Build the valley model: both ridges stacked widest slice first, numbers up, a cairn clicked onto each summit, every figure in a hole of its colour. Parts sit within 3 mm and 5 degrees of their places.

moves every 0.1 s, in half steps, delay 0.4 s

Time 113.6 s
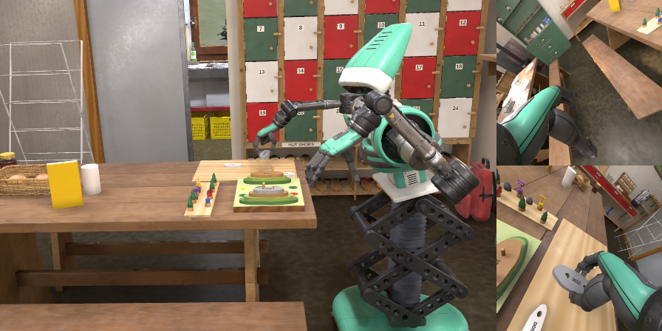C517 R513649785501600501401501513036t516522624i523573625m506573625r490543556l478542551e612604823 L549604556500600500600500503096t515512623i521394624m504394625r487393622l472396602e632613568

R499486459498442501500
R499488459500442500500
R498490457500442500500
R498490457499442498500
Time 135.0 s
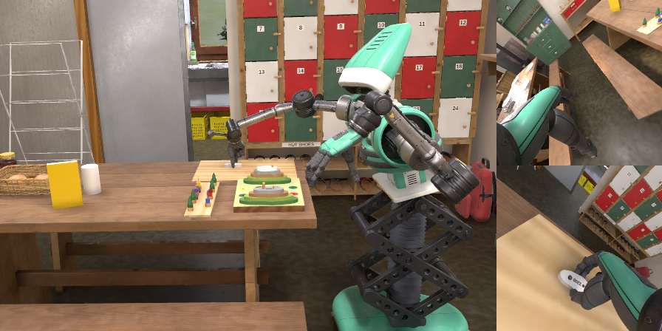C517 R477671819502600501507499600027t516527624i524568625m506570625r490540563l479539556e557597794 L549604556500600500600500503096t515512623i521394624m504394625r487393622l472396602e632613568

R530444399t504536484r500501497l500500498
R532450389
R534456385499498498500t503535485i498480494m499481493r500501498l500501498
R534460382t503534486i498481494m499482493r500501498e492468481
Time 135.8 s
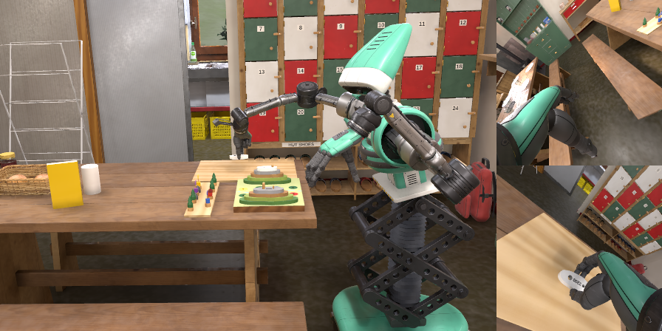C517 R485653789501600501506499600027t515527624i524568625m506569625r490541557l479541552e560588797 L549604556500600500600500503096t515512623i521394624m504394625r487393622l472396602e632613568

R536482378t503530488i497483495m499484494e471470441
R536484378r500501500e476460428
R535484377t503530489e479456419
R536488375e481462412
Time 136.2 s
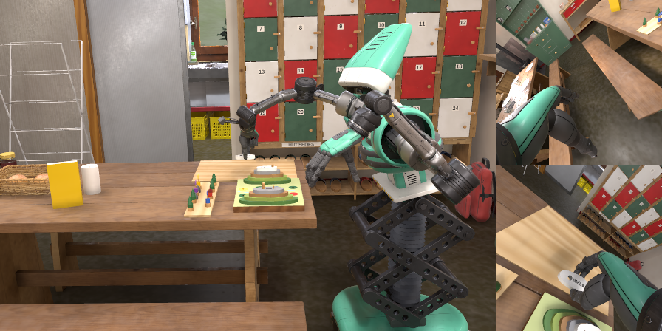C517 R493646760501600501506499600027t515527624i524568625m506569625r490542556l478542551e555582788 L549604556500600500600500503096t515512623i521394624m504394625r487393622l472396602e632613568

R536492378499498498500e485466408
R535496380e493466401
R533494378e496476399
R536498378500500500500e496496402
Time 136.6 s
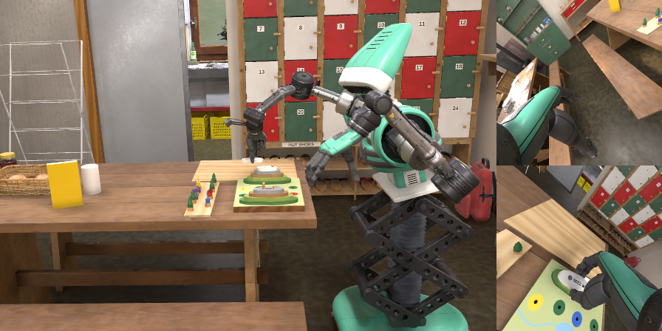C517 R501642734501600501505499600027t515527624i523568625m506569625r490543556l478542551e550573771 L549604556500600500600500503096t515512623i521394624m504394625r487393622l472396602e632613568

R534498382e497510409
R532500392e494526419
R522510427e492534450
R512520464e488536479
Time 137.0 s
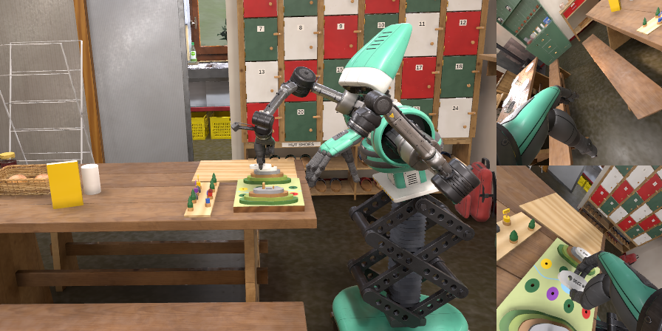C517 R507641711501600501505499600027t515527624i523568625m506569625r490543556l478542551e549569755 L549604556500600500600500503096t515512623i521394624m504394625r487393622l472396602e632613568

R501516489e492526496
R499506498
hold
hold
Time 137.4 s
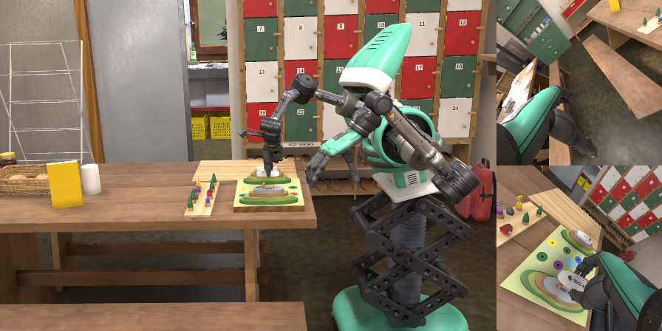C517 R512643692501600501505499600027t515527624i523568625m506569625r490543556l478542551e548573738 L549604556500600500600500503096t515512623i521394624m504394625r487393622l472396602e632613568

hold
hold
hold
hold
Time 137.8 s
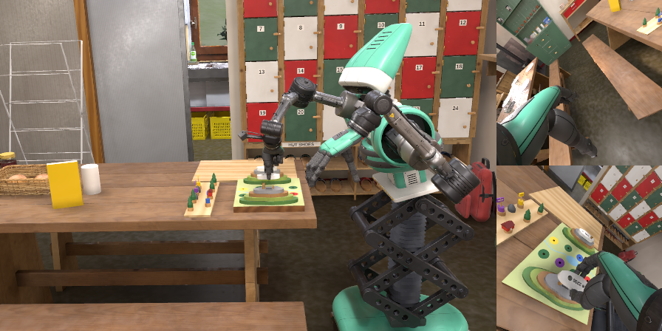C517 R513644691501600501505499600027t515527624i523568625m506569625r490543556l478542551e547577738 L549604556500600500600500503096t515512623i521394624m504394625r487393622l472396602e632613568

R500500500
R500504500
R500508500e496512501
R500510500e495514504
R500510500
R500512500498498501500
R500510500
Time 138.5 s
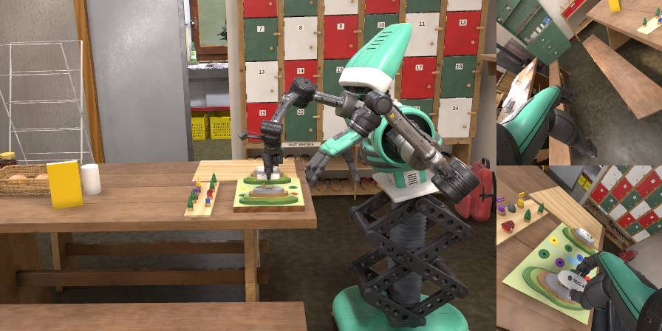C517 R512645691501600501505499600027t515527624i523568625m506569625r490543556l478542551e547578738 L549604556500600500600500503096t515512623i521394624m504394625r487393622l472396602e632613568

R501510502500500500500
R501510502e495514504
R500512500
R500512500
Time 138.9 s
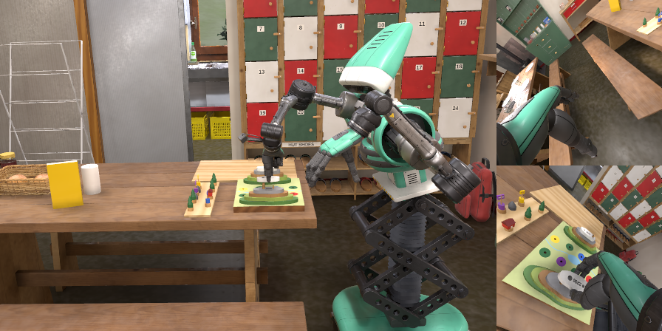C517 R512647691501600500504500600027t515527624i523568625m506569625r490543556l478542551e546579738 L549604556500600500600500503096t515512623i521394624m504394625r487393622l472396602e633613568

R500508500
R500510500
R500512500
R500512500
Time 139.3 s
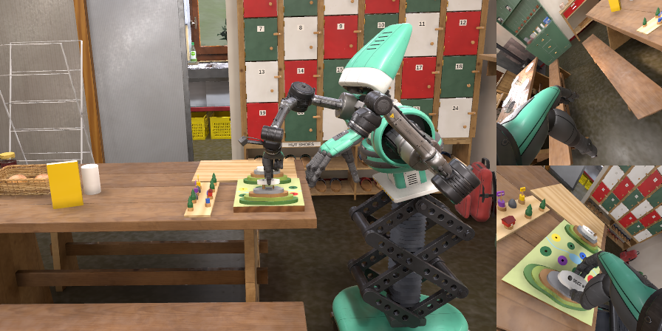C517 R512650691501600500504500600027t515527624i523568625m506569625r490543556l478542551e545582738 L549604556500600500600500503096t515512623i521394624m504394625r487393622l472396602e632613568

R500510500
R500510500
R500508500
R500506500
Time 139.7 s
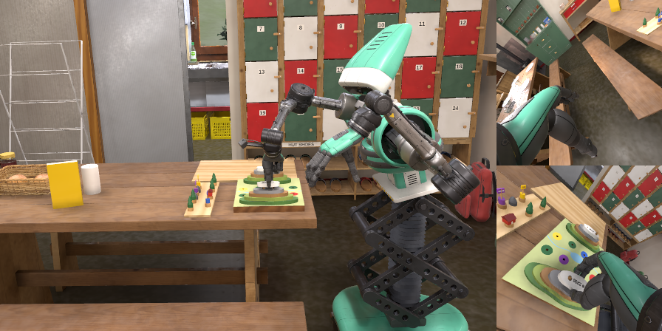C517 R512652691501600500504500600027t515526624i523568625m506569625r490543556l478542551e545583738 L549604556500600500600500503096t515512623i521394624m504394625r487393622l472396602e632613568

hold
hold
Rt502524492i499488497m500488496
Rt500508498i500496499m500496499
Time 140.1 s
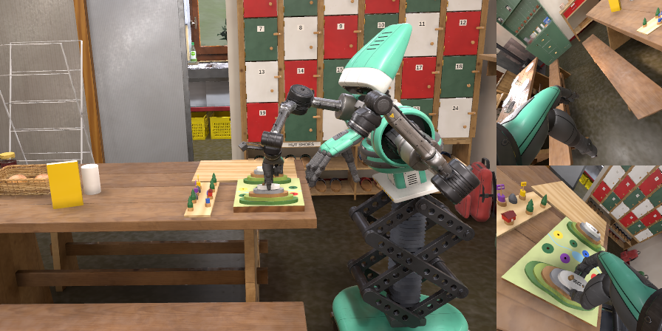C517 R512654691501600500504500600027t515527624i523568625m506569625r490543556l478542551e545584738 L549604556500600500600500503096t515512623i521394624m504394625r487393622l472396602e632613568

Rt500499500i500501500m500501500
Rt500499500
Rt500499500i499502500m500502500
Rt500498500i500502500m500502500
Rt500493500i500506500m500506500r500499501l500499501
Rt500494500i500505500m500507500r500500503l500500503
Rt500496500i500502500m500504500r500498506l500499504
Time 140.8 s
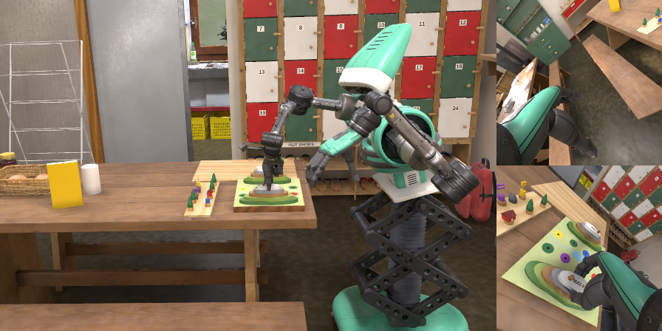C517 R512655691501600500504500600032t515524624i524570625m506571625r490543556l478542551e545584738 L549604556500600500600500503096t515512623i521394624m504394625r487393622l472396602e632613568

Rt500499500m500499500r500499503l501497504
R501498502t500501500m500497500r500497504l501498505
R501484502r500498503
R500466500r500499503
R500444500r500500502l500500502e510466502
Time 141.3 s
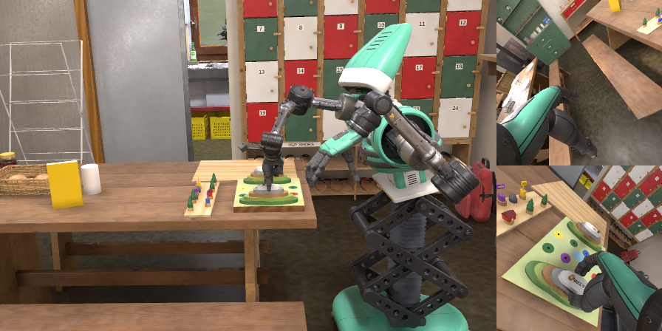C517 R512655691501600500504500600043t515518624i523575625m506578625r490542559l478541554e545584738 L549604556500600500600500503096t515512623i521394624m504394625r487393622l472396602e632613568

R503430500e513454497
R503438500r500501502e514456498
R500458500e512472498
R498478501
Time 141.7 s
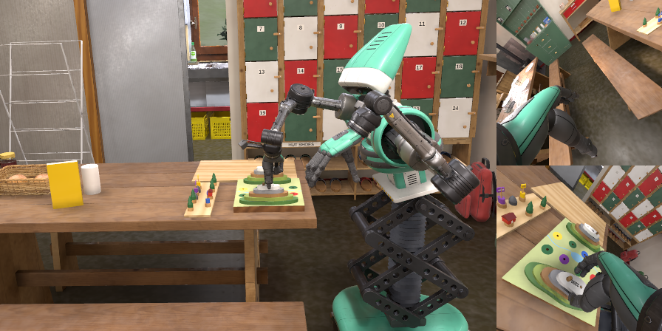C517 R512650691501600500504500600041t515519624i524574625m506575625r490539564l478539559e546580738 L549604556500600500600500503096t515512623i521394624m504394625r487393622l472396602e632613568

R500494500
hold
hold
B500501500
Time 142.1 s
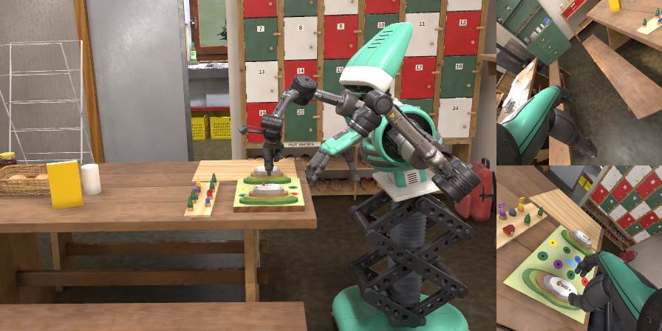C517 R512639691500600500504500600041t515519624i524574625m506575625r490540566l478539560e548574738 L549604556500600500600500503096t515512623i521394624m504394625r487393622l472396602e633613568

B501507506
B502519516
B502531528
B503541537
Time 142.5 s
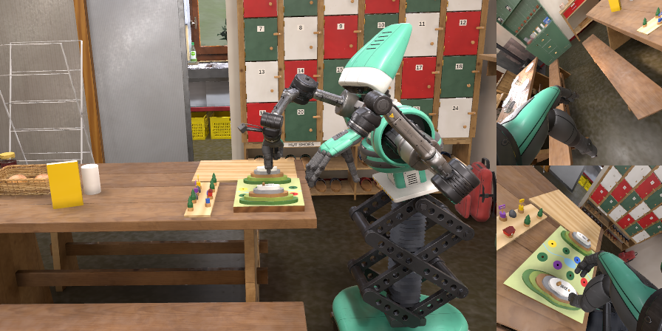C517 R512638691501600500504500600041t515519624i524574625m506575625r490540566l478539560e548573738 L549604556500600500600500503096t515512623i521394624m504394625r487393622l472396602e632613568

B503548543
B503551544
B503549543
B503543539
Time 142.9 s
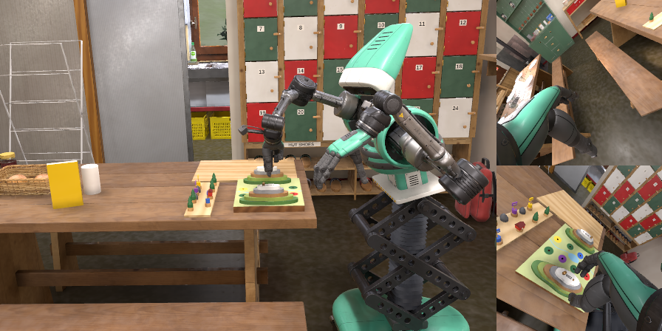C517 R512638674501600500498500600041t515519624i524574625m506575625r490540566l478539560e544573719 L557604542500600499600500509096t515512623i521394624m504394625r487393622l472396602e641613556

B503534531
B502522520
hold
hold
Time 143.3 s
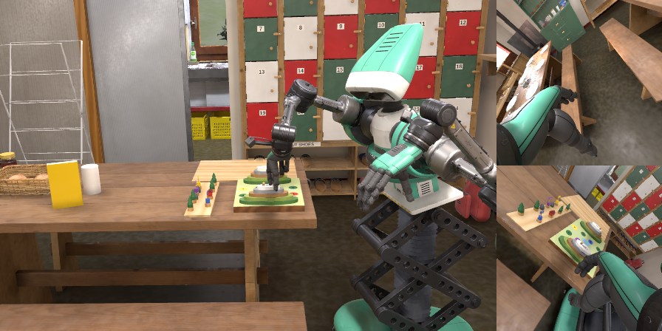C517 R516638640501600500487500599041t515519624i524574625m506575625r490540566l478539560e542573694 L575604514500600500598500521096t515512623i521394624m504394625r487393622l472396602e655613541

hold
hold
hold
hold
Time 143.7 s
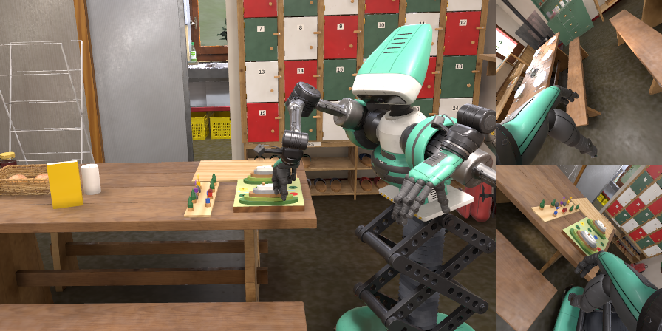C517 R519638622501600501481499598041t515519624i524574625m506575625r490540566l478539560e542574677 L586605500500600501596500527096t515512623i521394624m504394625r487393622l472396602e664613532

hold
hold
hold
hold
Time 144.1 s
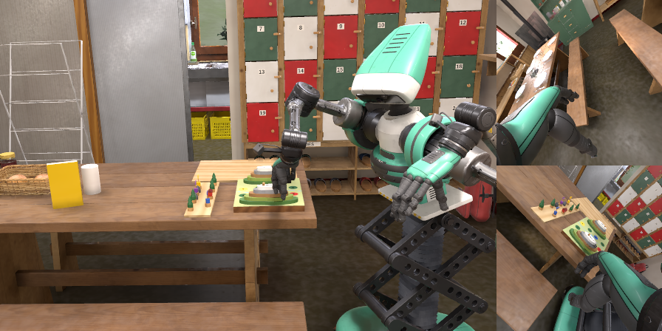C517 R519638623501600500481500598041t515519624i524574625m506575625r490540566l478539560e542573678 L586604501500600500596500527096t515512623i521394624m504394625r487393622l472396602e664613532

R487502513503494500500t500503500i500497500m500497500e504486507
R472504532503488500500t500505500i500495500m500495500e503476519
R451506560506478500500i500495500e493478542
R430512582508468501500t500504500i500495500m500495500e486484564
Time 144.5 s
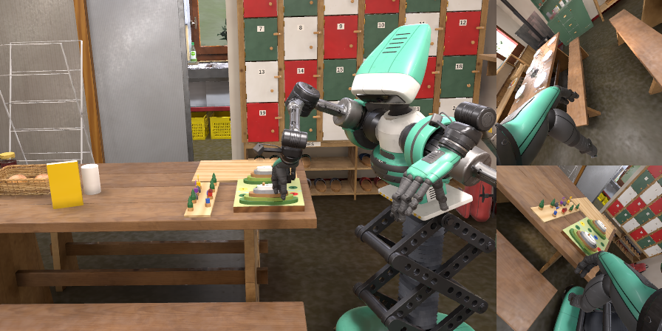C517 R519638623501600500481500598041t515519624i524574625m506575625r490540566l478539560e542573678 L586604501500600500596500527096t515512623i521394624m504394625r487393622l472396602e664613532

R417512594510462499500t500504500i500496500m500496500
R415514598513462500500t500504500
R413514599513462500500t501508498i500496499m500496499r500500499l501500499
R413514599512460498500t500501500i500499500m500499500r500499500l501500500
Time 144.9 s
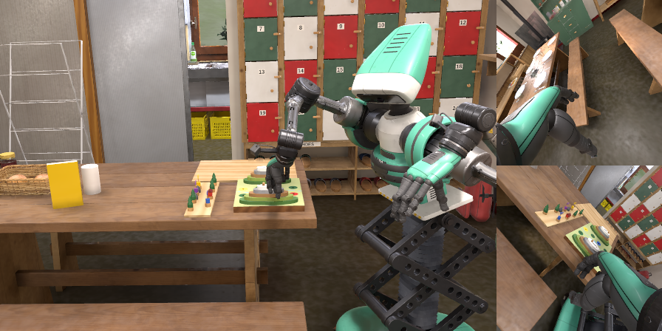C517 R511640632500600504468497595031t515523624i523569625m506570625r490540566l478539560e541569686 L586604501500600500596500527096t515512623i521394624m504394625r487393622l472396602e664613532

R413514599512460498500t500506499i500497499m500497499r500500499l500500499
R413514599513462497500t501512497i499494498m500494498r500500497l500500497e496518579
R415514598513462497500t500498501i500502501m500501501r500501500l500500501e497534586
R413514599512460495500r500500501l500500501e496550589
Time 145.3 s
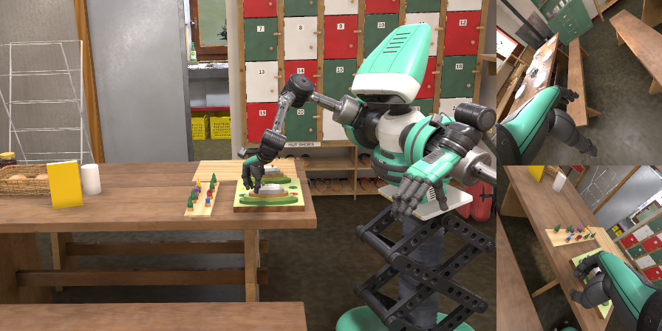C517 R493643654500599512443490581020t515530623i524565625m506565625r490540566l479539559e539569703 L586604501500600500596500527096t515512623i521394624m504394625r487393622l472396602e664613532

R412514597512460495500t499491502i501505501e503548584
R412512600512462495500e508544569
R412514600513462494500e511536556
R412516597512462493500e508536543
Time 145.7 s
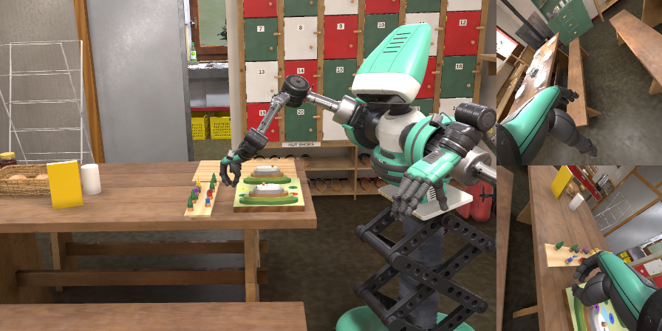C517 R474646675499598521421486560015t516534623i523563625m506563624r490540565l479539559e538576721 L586604501500600500596500527096t515512623i521394624m504394625r487393622l472396602e664613532

R414510593510464494500e508534535
R423514588510468494500e503530519
R448520562507478496500
R472526532504488499500
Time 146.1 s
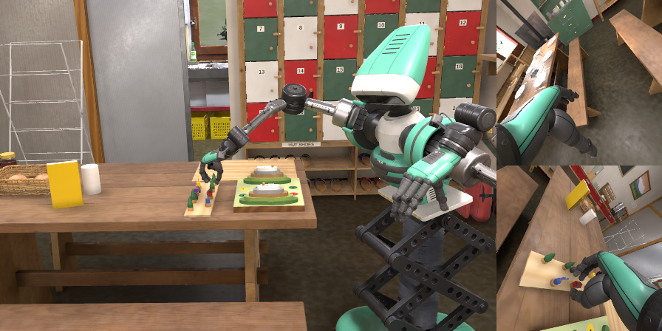C517 R456649697498596529407488534023t515528624i524566625m506566626r490540566l478539559e539584733 L586604501500600500596500527096t515512623i521394624m504394625r487393622l472396602e664614532

R488516510
hold
R500500500
hold
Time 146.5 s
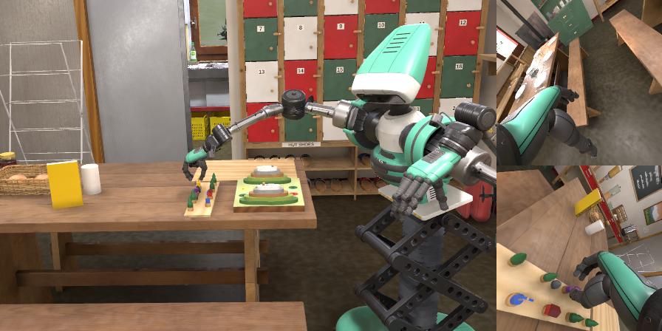C517 R443653712497594535402492515024t515528624i524566625m506566626r490540566l478539559e539588735 L586604501500600500596500527096t515512623i521394624m504394625r487393622l472396602e664613532

hold
hold
hold
hold
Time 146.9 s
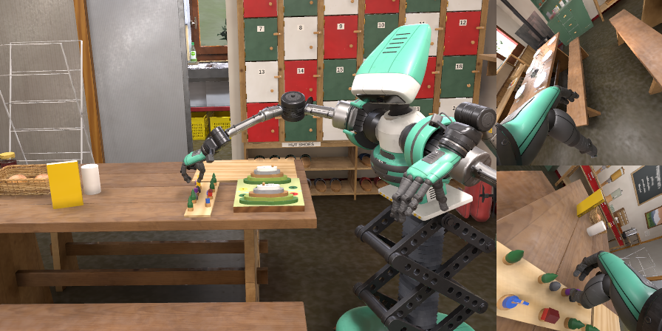C517 R441655714496593535401491513024t515528624i524566625m506566626r490540566l478539559e539590735 L586604501500600500596500527096t515512623i521394624m504394625r487393622l472396602e664613532

hold
R502508496502500499500
R504520492503498497500
R503534495
R502542499
R500546500
R500542500
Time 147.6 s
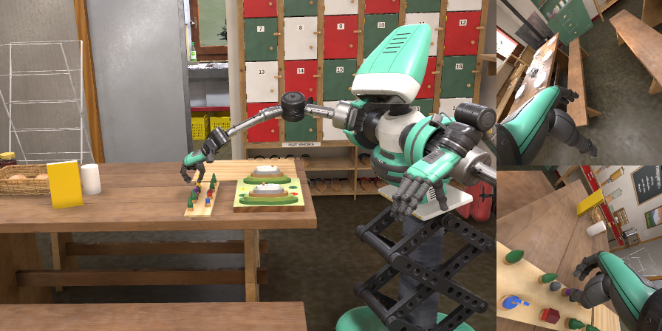C517 R442656713497593536401492513024t515528624i524566625m506566626r490540566l478539559e539591734 L586604501500600500596500527096t515512623i521394624m504394625r487393622l472396602e664613532

R500534500
R502524499e495504491
R502518499
R500512500
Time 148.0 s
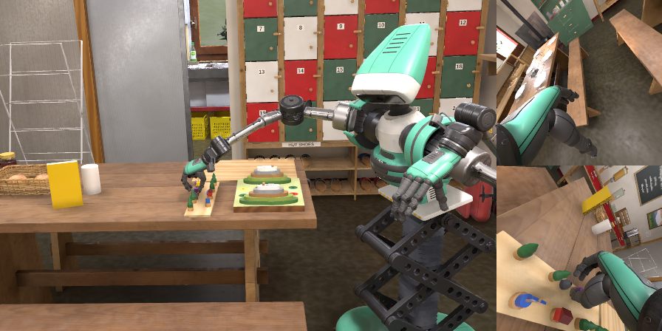C517 R442664712497593537401492512024t515528624i524566625m506566626r490540566l478539559e538594733 L586604501500600500596500527096t515512623i521394624m504394625r487393622l472396602e664613532

R500508500
hold
hold
Rt500503500i500498500m500497500
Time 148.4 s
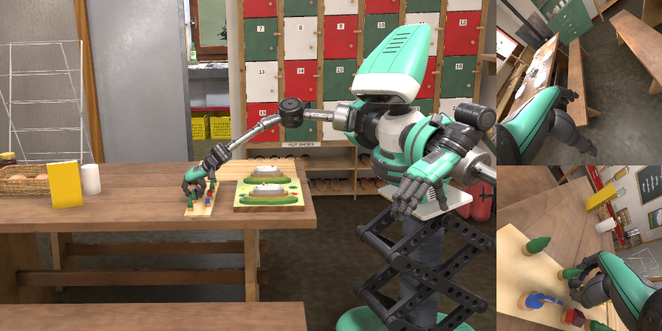C517 R442670712497593537401492512024t515528624i524566625m506566626r490540566l478539559e537595732 L586604501500600500596500527096t515512623i521394624m504394625r487393622l472396602e664613532

Rt500505500i500496500m500494500
hold
Rt501500500i500496500m500499499
Ri500496500m500500499
Ri500496500
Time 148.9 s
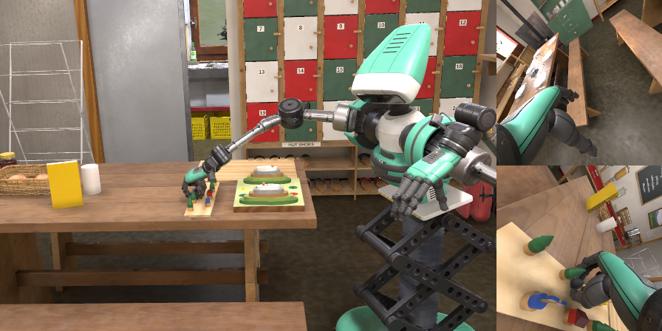C517 R442671712497593537401492512023t514528624i524566625m506565626r490540566l478539559e537596732 L586604501500600500596500527096t515512623i521394624m504394625r487393622l472396602e664613532

Ri500495500
Rt500504499i499499499m500498499
Rt501509498i499498499m500496499r500500499l501500499
Rt501512497i499498498m500495498r500500497l501500497
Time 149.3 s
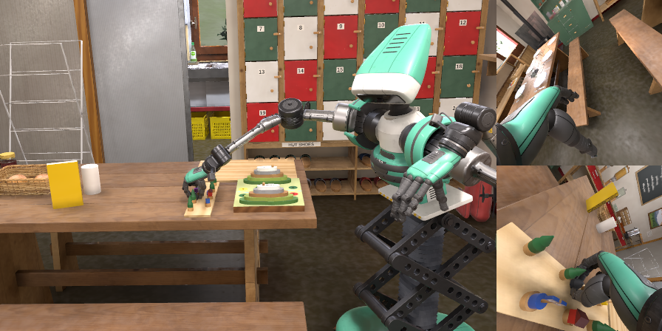C517 R442671712497593537401492512018t515529625i524561625m506563626r490540566l478539559e537596732 L586604501500600500596500527096t515512623i521394624m504394625r487393622l472396602e664613532

Rt501508498i500497499m500496499
Rr500500497l501500497
R501496502r500500497l501500498
R503480503i499497499l500500498
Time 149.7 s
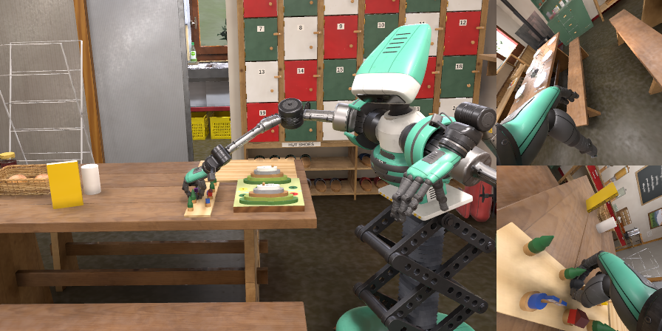C517 R442671712497593537401492512016t515530624i524560625m506563625r490540565l479539559e537596732 L586604501500600500596500527096t515512623i521394624m504394625r487393622l472396602e664613532

R509458505500496500500r500500497l500500498
R534432516499486498500
R561414529496474498500r500501497l500501498
R583412540495466497500
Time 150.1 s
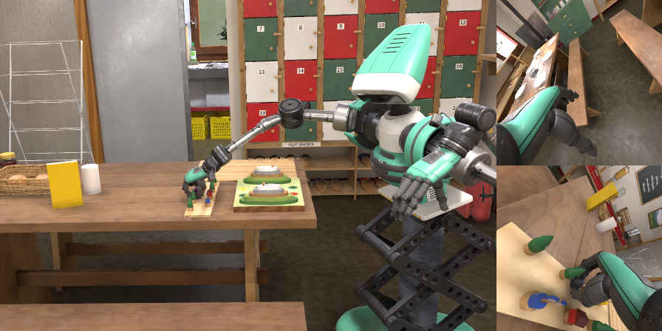C517 R442671712497593537401492512015t515531624i524560625m507563625r490540562l479539556e537596732 L586604501500600500596500527096t515512623i521394624m504394625r487393622l472396602e664613532

R593422545493460495500t500509498i499496499m499495498l500501498e601494617
R597438547495458497500t500510498m499494498r499501499e610516603 Le503496500
R598452545495456497500t501510497i499495499m500494497l500501499
R600470544497456497500t501511497m500493497r500501499
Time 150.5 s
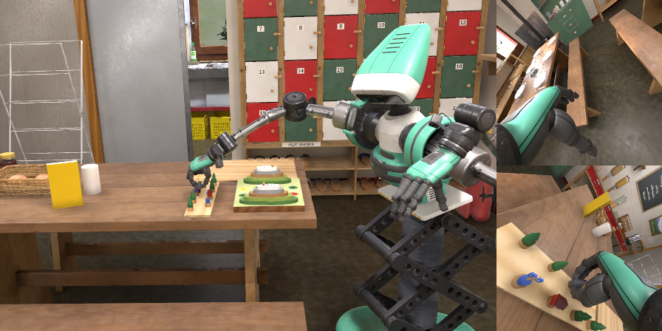C517 R451655716493594534400492499015t515531624i524560625m507563625r490540558l479540553e549589751 L586604501500600500596500527096t515512623i521394624m504394625r487393622l472396602e664613532

R595476545499456498500r500501499l500501499
R597484547499458498500
R598490545499458498500e611576524
R598494545500456500500e603578508
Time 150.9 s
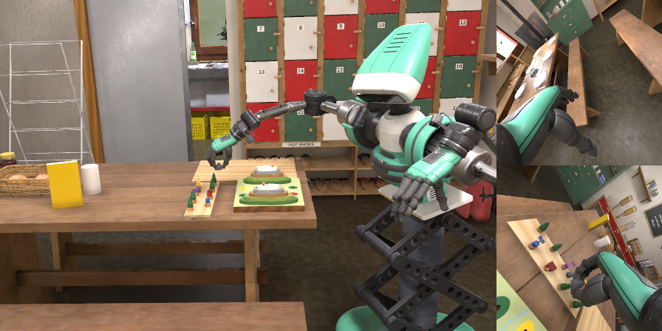C517 R468644725486595528404494473015t515531624i523560625m506562625r490541557l478541552e568593768 L586604501500600500596500527096t515512623i521394624m504394625r487393622l472396602e665613533

R597498547501456502500e598572496
R597500547501456502500e593564487
R595502545501458502500e583556480
R587502542504460502500e570546478
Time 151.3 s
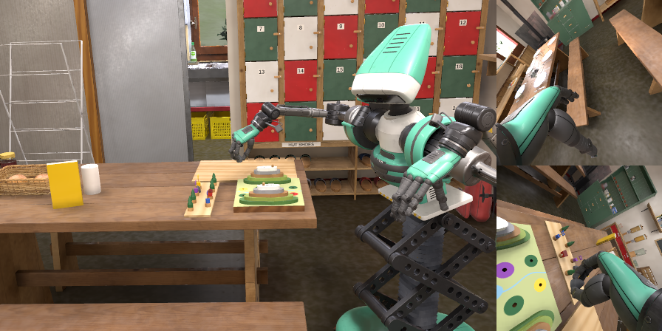C517 R492640735477595521420493441015t515531624i523559625m506562625r490542556l478542551e598613777 L586604501500600500596500527096t515512623i521394624m504394625r487393622l472396602e665613532

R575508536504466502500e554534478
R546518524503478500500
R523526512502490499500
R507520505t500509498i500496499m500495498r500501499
